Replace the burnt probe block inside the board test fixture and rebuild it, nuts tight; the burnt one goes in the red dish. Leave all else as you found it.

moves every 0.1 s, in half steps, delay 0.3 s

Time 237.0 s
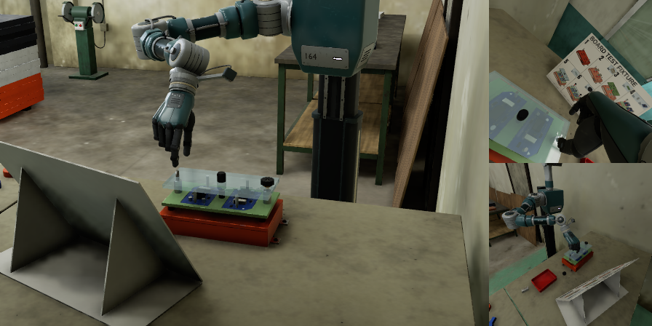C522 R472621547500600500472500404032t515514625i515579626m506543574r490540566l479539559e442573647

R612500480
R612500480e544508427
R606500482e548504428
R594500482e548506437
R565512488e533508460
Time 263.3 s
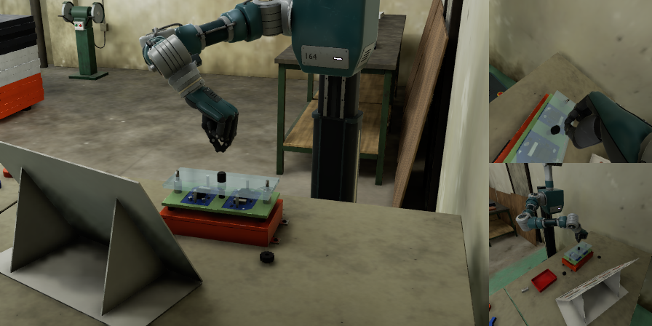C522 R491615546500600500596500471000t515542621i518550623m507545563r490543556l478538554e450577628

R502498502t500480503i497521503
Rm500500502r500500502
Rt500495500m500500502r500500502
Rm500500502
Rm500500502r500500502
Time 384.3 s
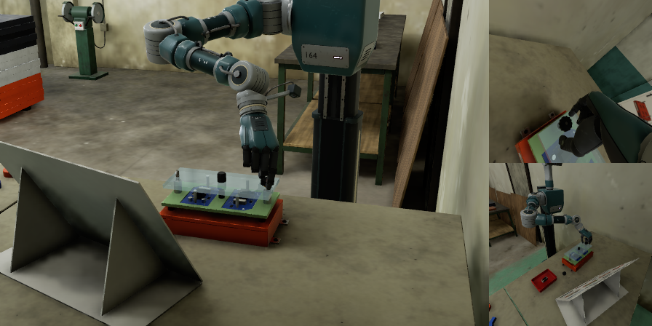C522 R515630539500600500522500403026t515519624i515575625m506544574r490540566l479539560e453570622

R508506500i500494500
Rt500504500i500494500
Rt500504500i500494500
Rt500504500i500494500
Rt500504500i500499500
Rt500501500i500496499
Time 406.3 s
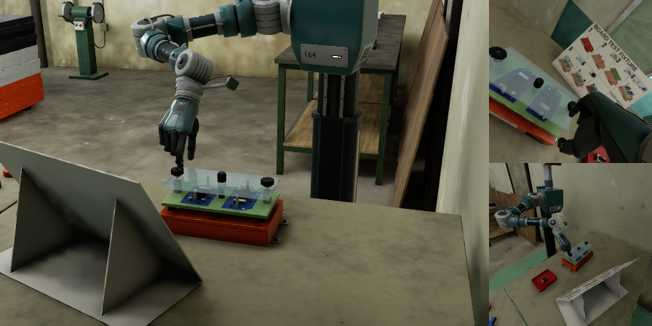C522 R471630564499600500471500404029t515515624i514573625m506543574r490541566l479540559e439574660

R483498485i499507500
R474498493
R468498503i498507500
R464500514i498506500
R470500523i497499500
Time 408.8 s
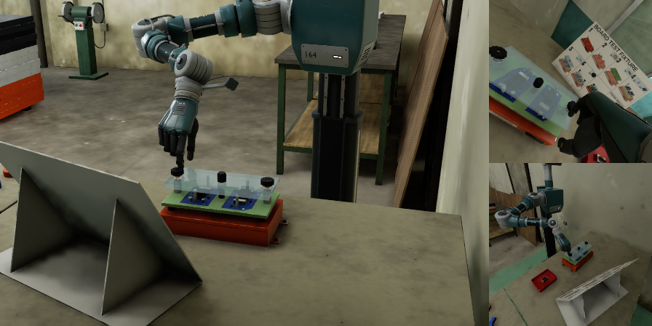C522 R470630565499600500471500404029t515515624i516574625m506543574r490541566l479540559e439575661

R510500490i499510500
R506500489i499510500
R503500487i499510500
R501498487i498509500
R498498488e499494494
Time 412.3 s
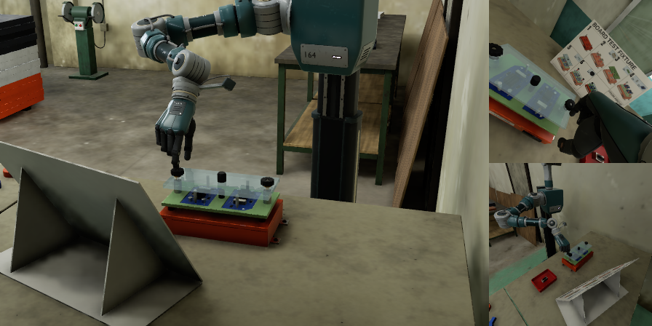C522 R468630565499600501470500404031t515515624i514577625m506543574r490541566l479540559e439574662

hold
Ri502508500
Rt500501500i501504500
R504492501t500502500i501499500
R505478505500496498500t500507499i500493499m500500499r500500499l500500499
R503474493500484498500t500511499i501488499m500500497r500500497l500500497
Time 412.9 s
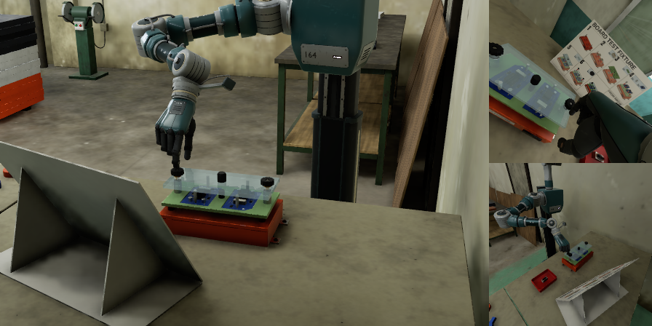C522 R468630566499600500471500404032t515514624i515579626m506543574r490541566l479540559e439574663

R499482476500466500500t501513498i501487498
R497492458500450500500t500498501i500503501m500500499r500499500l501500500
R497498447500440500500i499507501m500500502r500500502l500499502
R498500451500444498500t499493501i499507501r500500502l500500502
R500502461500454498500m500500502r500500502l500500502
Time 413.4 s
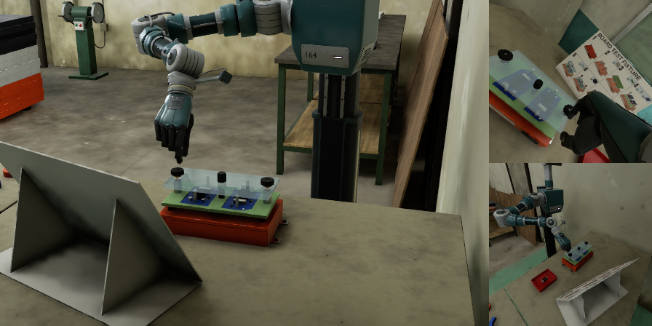C522 R468626563500600500487500401013t516527623i516566624m506543571r490541563l479540557e439573663

R501512477498472500500r500500501
R504524491498488500500m500500501
R504524501
hold
hold
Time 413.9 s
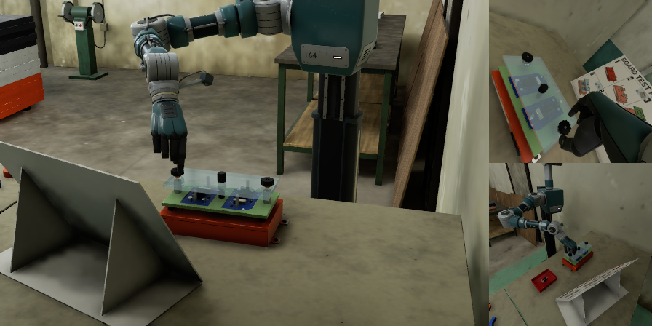C522 R467627553501600500524500403025t515519624i515574626m506543574r490540566l479539560e440573655

hold
R498500502t500504500i500496500
R497502505t500505500i500495500
R497502505t500505500i500495500
Rt500504500i500495500
Rt500504500i500495500
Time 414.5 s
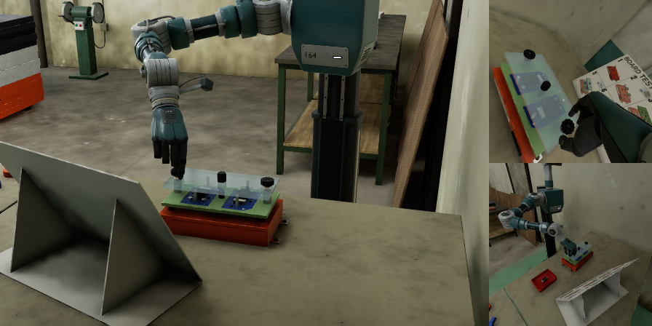C522 R466630553501600500525500403024t515520624i515574626m506543574r490540566l479539560e440575655

Rt500504500i500499500
Rt500504500
R502500502t500504500
Rt500506499i500490498m500500499r500500499l500500499
Rt501513496i502482495m500500497r500500497l500500497
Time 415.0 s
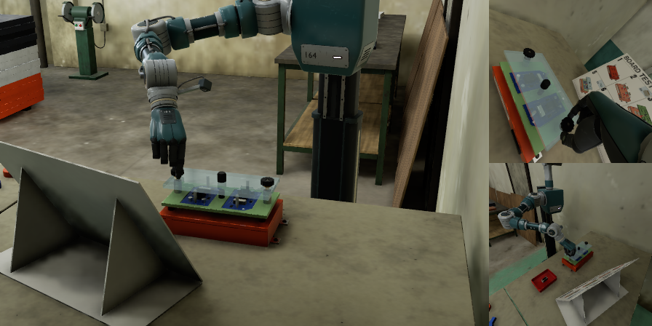C522 R466631553501600500525499403014t515527624i515569626m506543574r490540566l479539560e440575655

Rt502519493i504476492l501500497
R502500502t502520493m500500497r500500497
R502500502m500500497r500500497l501501498
Rm500500497l501500498
Rm500500497r500500497l500500498
Rm500500497l500500498
R504500501500508500500m500500497r500501497l500500498
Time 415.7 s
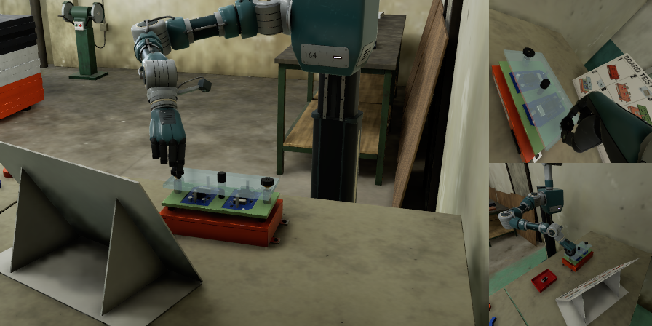C522 R466631553501600500525499403011t515529624i517566625m506543570r490540562l479539556e440575655

R504500501500526500500e498490500
R502498502500540502500i501478493m500501497r500501498l500501498
R502498502500544502500t504520494r500501498
R500500500500546500500
R500498500500546500500
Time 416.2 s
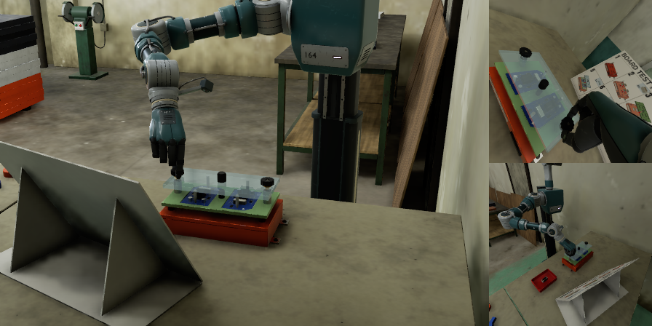C522 R466631553501600500517499401011t514529624i517566625m506543565r490541558l479540553e440574655

R500498502500540500500t506521493m500501500r499501499l500501499
R500498502500528502500
R500498502500520502500
R500498502500516500500
R500498502500516500500t508522493i503479493r500501500
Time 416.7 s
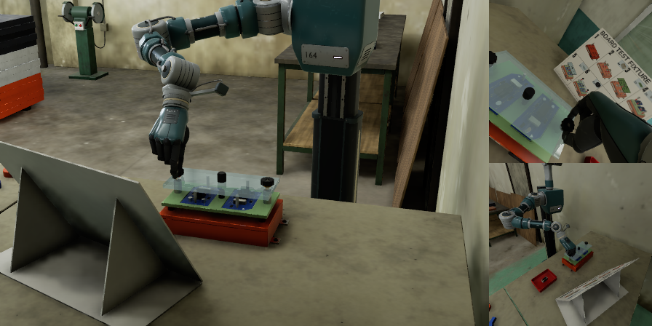C522 R466631553501600500482500402012t512528624i515566625m506544563r490542557l478541551e440575654

R500498502500516500500
R500498502500516502500
R500498502500516502500
R502498502500494500500
hold
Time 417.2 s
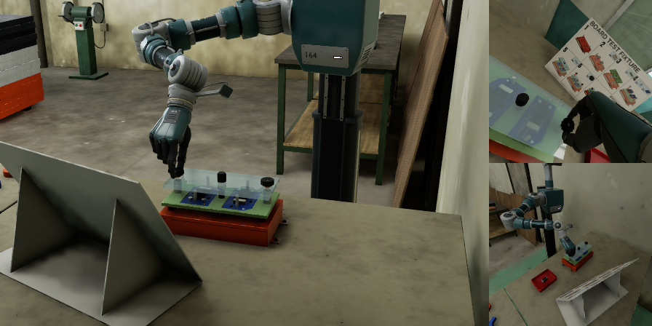C522 R466631553501600500465500406012t512528624i515566625m506545563r490543556l478542551e441576652

hold
hold
hold
Rt504511497i501489497
Rt501500500i500499500
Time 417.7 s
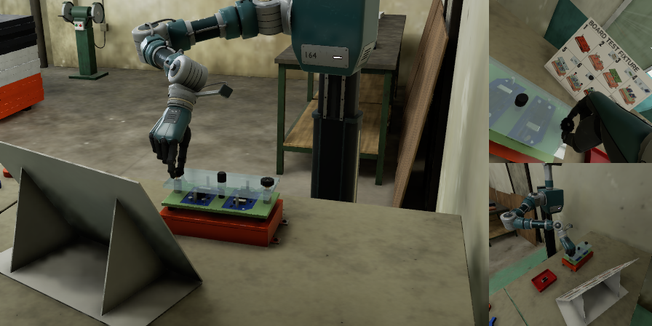C522 R466631553501600499465500406012t514528624i515566625m506545563r490543556l478542551e441576652

Rt500499500i500501500
Rt500499500i500501500
Rt500498500i500502500
Rt500497500i500502500
Rt501492500i500508499m500499504r500498503l500499503
Rt501488500i500512499m500498507r500497504
Rt501486500i500513500m500498508r500498506l501498506
Rm500500506l501499503
Rm500500504
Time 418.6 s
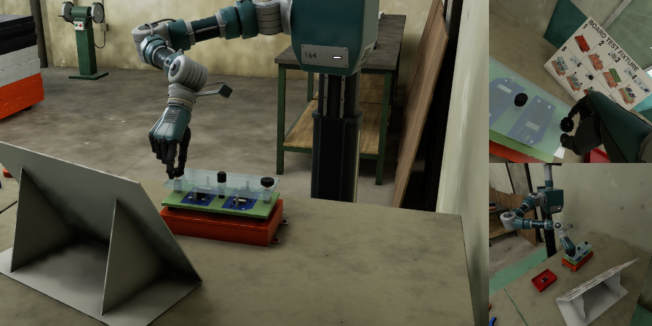C522 R466631553501600500465500406023t514521624i515574625m506544565r490542558l478541552e441576652

Rr500500502l500500502
Rr500500502
Rr500500502
Rr500500502l501500502
hold
Rm500500501
hold
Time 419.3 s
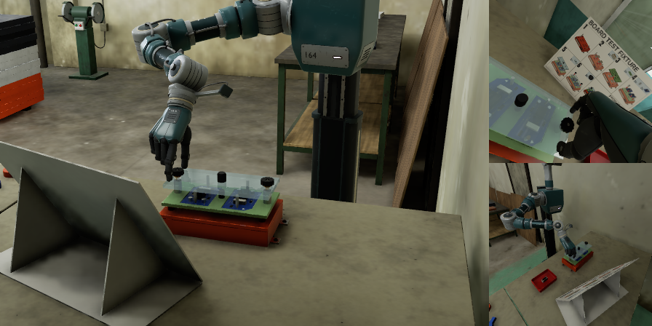C522 R466631553501600500465500406040t515509624i515584626m506543574r490540565l478539558e441576652

R502490502
R502476502
R505456503
R508440510
R512428526500498500500
R520424547500494500500
R525428558500492500500e490464541
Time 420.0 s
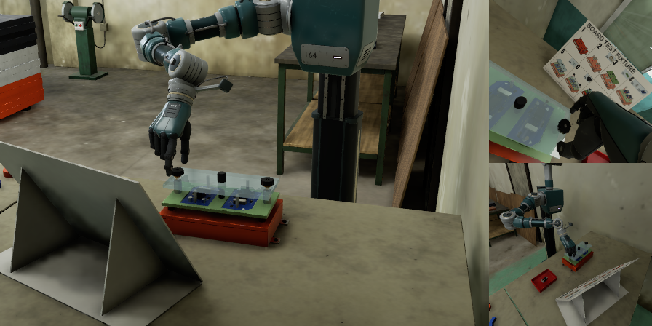C522 R466628553501600499465500406040t515509624i515584626m506543575r490540566l479539559e441575652

R527436558502492502500
R522450546502494502500
R517464533502496500500
R510476520
hold
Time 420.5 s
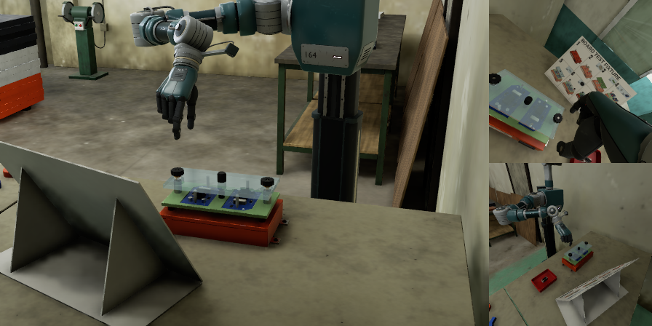C522 R470610563500600499469499405040t515509624i515584626m506543575r490540566l479539559e438567660

hold
hold
hold
hold
hold
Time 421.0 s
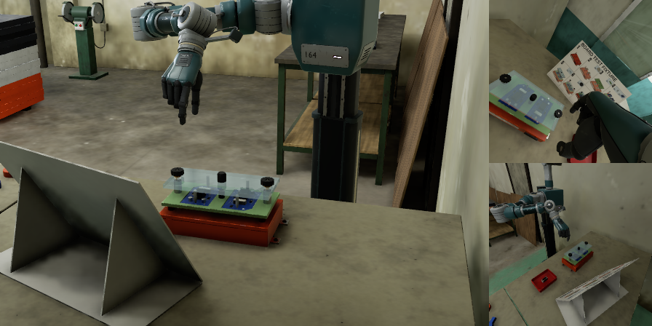C522 R472603569500600500471500404040t515509624i515584626m506543575r490540566l479539559e438565663

hold
hold
hold
hold
hold
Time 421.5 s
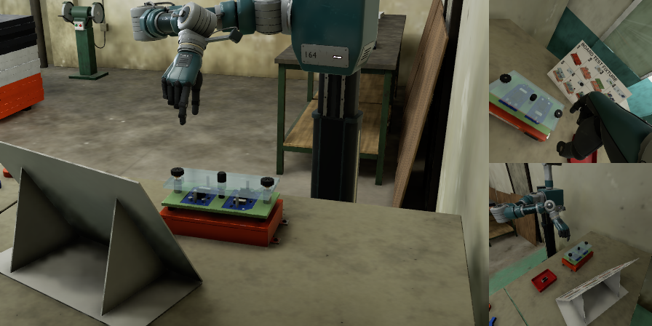C522 R472603569500600500471500404040t515509624i515584626m506543575r490540566l479539559e438565663

hold
hold
hold
hold
hold
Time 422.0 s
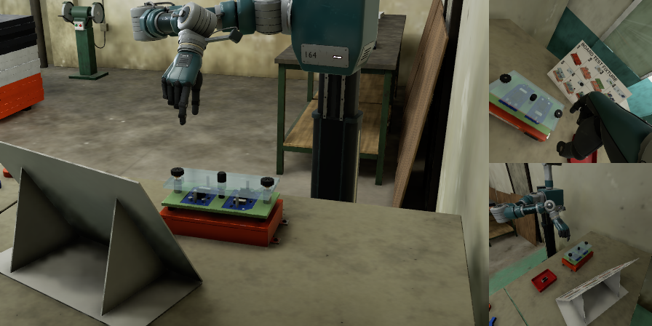C522 R472603569500600500471500404040t515509624i515584626m506543575r490540566l479539559e438565663

done
